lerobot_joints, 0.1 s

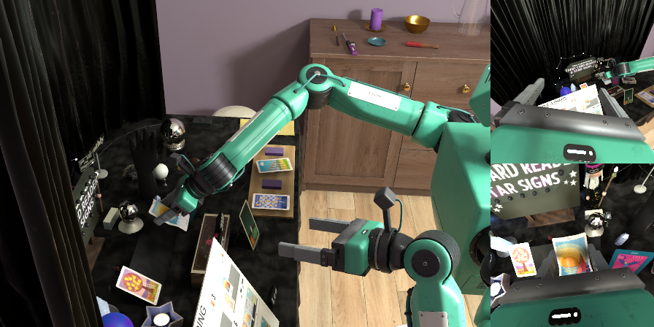R joints 103 18 -116 75 -120 51 76, 840 -87 883, 73 -1 -68, 0 -100 1, 61. L joints 51 62 7 132 -104 80 10, 492 338 1215, 90 -38 -22, -43 -86 -28, 110. Torso joints 495. Base. Camera 532 1035 1857, 6 -81 -58, -100 -8 0
{"right_j1.pos": 102.6, "right_j2.pos": 17.5, "right_j3.pos": -115.6, "right_j4.pos": 74.7, "right_j5.pos": -119.9, "right_j6.pos": 51.1, "right_j7.pos": 75.7, "right_grip.pos": 56, "left_j1.pos": 50.5, "left_j2.pos": 61.7, "left_j3.pos": 7.0, "left_j4.pos": 131.9, "left_j5.pos": -104.2, "left_j6.pos": 79.8, "left_j7.pos": 9.6, "left_grip.pos": 100, "t1.pos": 494.9, "forward.pos": 0.0, "left.pos": 0.0, "turn_left.pos": 0.0}

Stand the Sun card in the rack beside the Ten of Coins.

{"right_j1.pos": 99.1, "right_j2.pos": 10.9, "right_j3.pos": -115.3, "right_j4.pos": 68.3, "right_j5.pos": -128.0, "right_j6.pos": 50.0, "right_j7.pos": 82.0, "right_grip.pos": 55, "left_j1.pos": 50.6, "left_j2.pos": 61.7, "left_j3.pos": 7.0, "left_j4.pos": 131.9, "left_j5.pos": -104.2, "left_j6.pos": 79.8, "left_j7.pos": 9.6, "left_grip.pos": 100, "t1.pos": 494.9, "forward.pos": 0.0, "left.pos": 0.0, "turn_left.pos": 0.0}
